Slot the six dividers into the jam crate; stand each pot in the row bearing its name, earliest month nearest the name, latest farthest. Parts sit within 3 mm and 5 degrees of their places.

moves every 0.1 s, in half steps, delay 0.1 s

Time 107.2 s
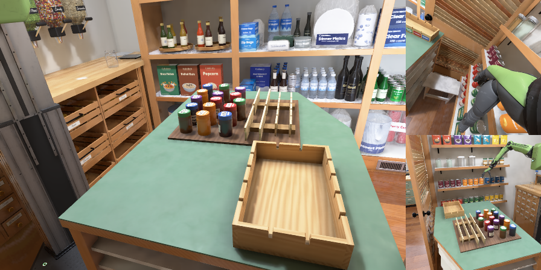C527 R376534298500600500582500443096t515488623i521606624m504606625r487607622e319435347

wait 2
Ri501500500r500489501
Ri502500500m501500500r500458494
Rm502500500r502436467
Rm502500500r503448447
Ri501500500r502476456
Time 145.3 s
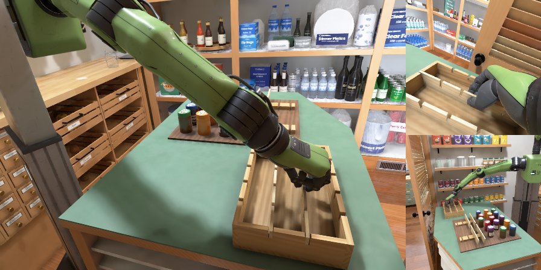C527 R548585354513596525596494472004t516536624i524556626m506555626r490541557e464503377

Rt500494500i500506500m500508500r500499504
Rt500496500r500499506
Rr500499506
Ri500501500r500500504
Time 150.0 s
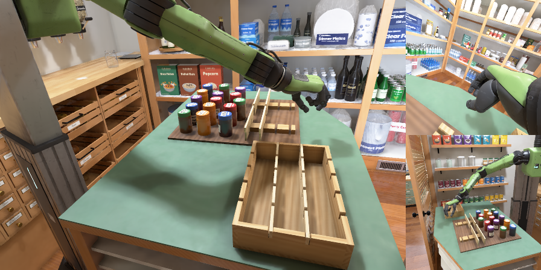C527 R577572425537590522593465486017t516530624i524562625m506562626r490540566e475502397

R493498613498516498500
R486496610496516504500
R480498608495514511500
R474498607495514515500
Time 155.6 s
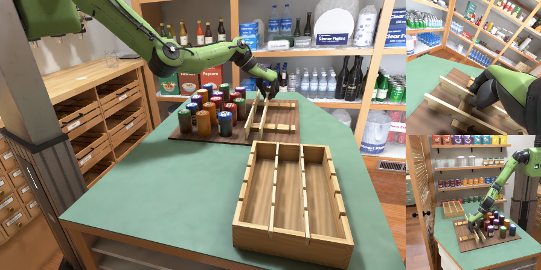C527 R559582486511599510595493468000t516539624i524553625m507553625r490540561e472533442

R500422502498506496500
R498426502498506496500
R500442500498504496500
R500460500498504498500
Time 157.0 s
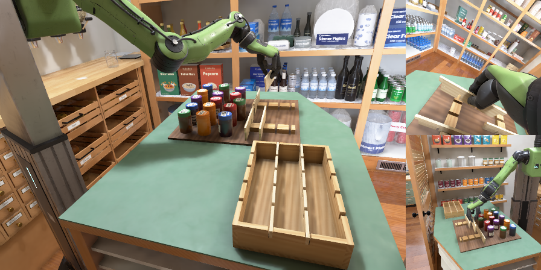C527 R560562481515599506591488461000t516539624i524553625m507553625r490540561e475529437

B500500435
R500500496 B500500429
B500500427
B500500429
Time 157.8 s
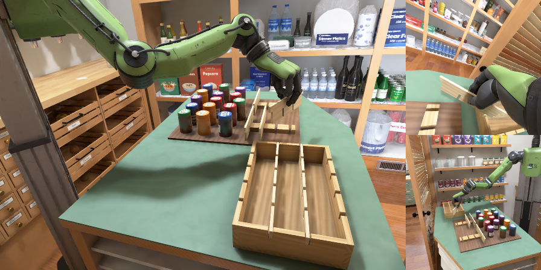C527 R555562411516599500571488431000t516539624i524553625m507553625r490540561e460528401

hold
R500500504
hold
hold
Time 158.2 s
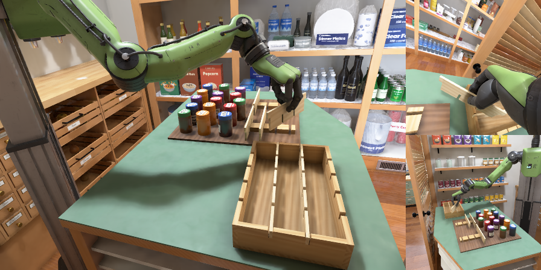C527 R553562404516599500568488428000t516539624i524553625m507553625r490540561e458529397

hold
R499502488502506502500
R500504476502514502500
R500506462504524504500
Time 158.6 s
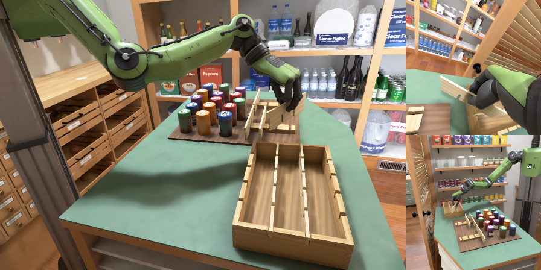C527 R553562404516599500567489427000t516539624i524553625m507553625r490540561e458528397

R499506448504532504500
R498506440504536504500
R496506434504538502500
R494506432502538502500
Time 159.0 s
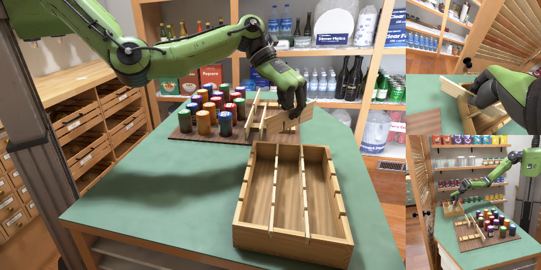C527 R552564394513599500551493414000t516539624i524553625m507553625r490540561e461526397

R489504429502538502500
R487504427500538500500
R483504427500538500500
R481502427500538500500
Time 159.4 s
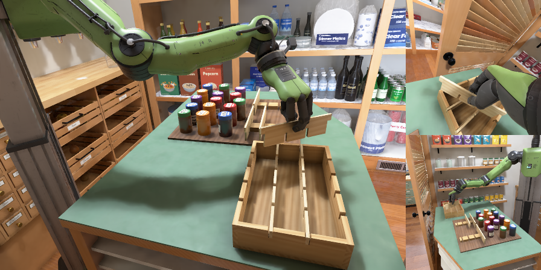C527 R551565379513599499526495404000t516539624i524553625m507553625r490540561e464521395

R479502430500538500500
R475506432500536498500
R471508432498536498500
R466516433498536500500
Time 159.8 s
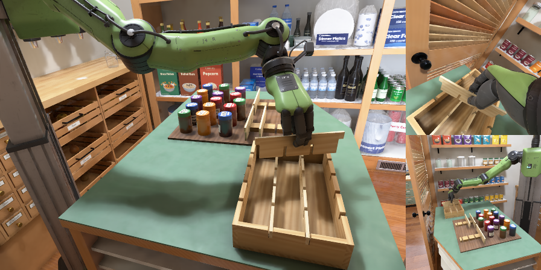C527 R547566365512599496499496400000t516539624i524553625m507553625r490540561e466517393

R462522437500534502500
R467524453500526502500
R475518468498518500500
R487508485498510500500
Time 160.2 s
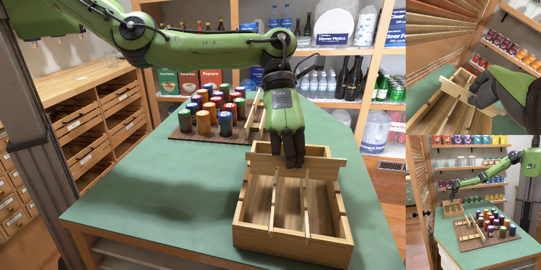C527 R540571352510599493476496403000t516539624i524553625m507553625r490540561e468514392

R493502495
hold
hold
R502498502
R504498502500498498500
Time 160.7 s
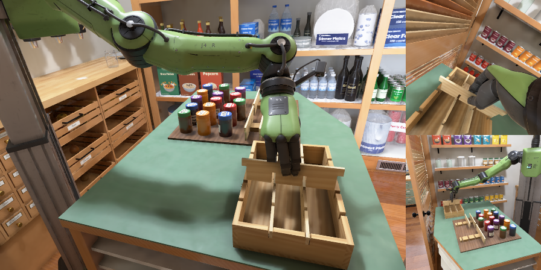C527 R538572350510599492472495404000t516539624i524553625m507553625r490540561e468514392

hold
hold
hold
R500504502
R498516502e500518500
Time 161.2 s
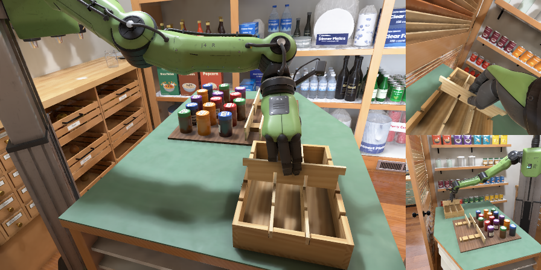C527 R539572350511599492472495404000t516539624i524553625m507553625r490540561e468514392

R498530500e500534500
R500538500e500542498
R502530500e500534498
hold
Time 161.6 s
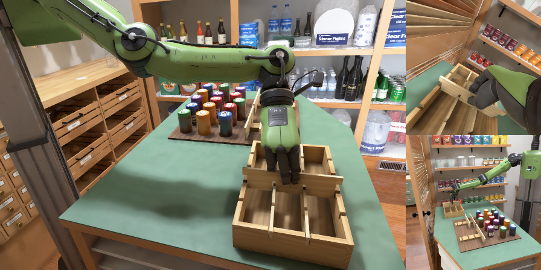C527 R538578350511599492472495404000t516539624i524553625m507553625r490540561e467519392

hold
hold
hold
hold
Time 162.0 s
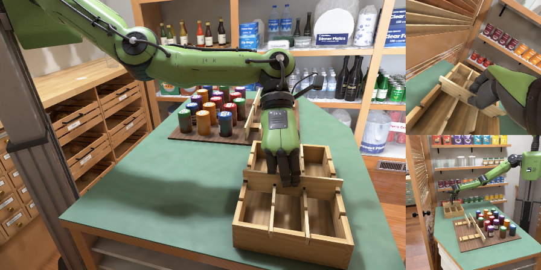C527 R539579350511599492472495404000t516539624i524553625m507553625r490540561e467521392

R500502500
R500512500e500512500
R498524500e500528500
R500536500e500538500
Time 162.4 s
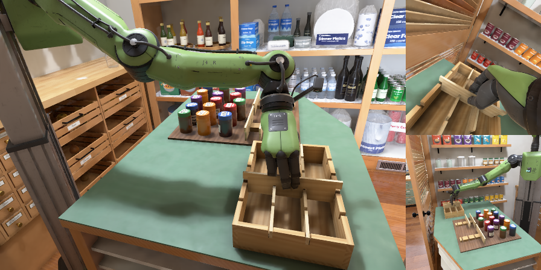C527 R539581350511599492472495404000t516539624i524553625m507553625r490540561e467522392

R500534500e500536500
R500522500e500524500
hold
hold
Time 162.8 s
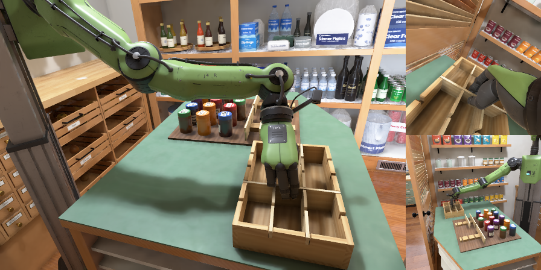C527 R539586350511599492472495404000t516539624i524553625m507553625r490540561e467528392

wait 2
Rt502514495i498493497m499492496
Rt501504499i499498499m500498499
Rt500499500i500501500m500501500
Rt500498500i500502500m500502500
Rt500497500i500503500m500503500
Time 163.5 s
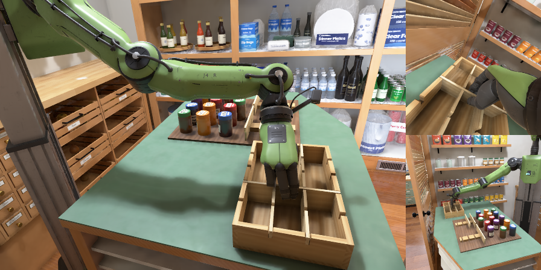C527 R538586350511599492472495404003t516537624i524555625m508554626r490540561e467528392

Rt500496500i500505500m500505500
Rt500493500i500507500m499508500r500500502
Rt500496500r500500503
Rm499504500r500500504
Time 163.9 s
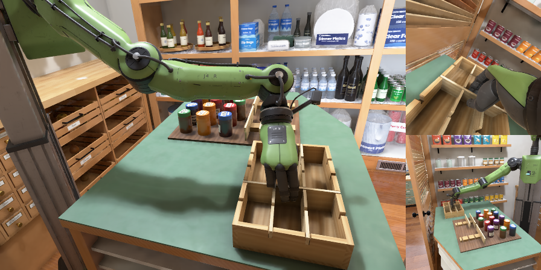C527 R538586350511599492472495404014t515532624i524560625m507561625r490540562e467529392

hold
hold
Rr500500501
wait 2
R500498500
R500488500e500490500
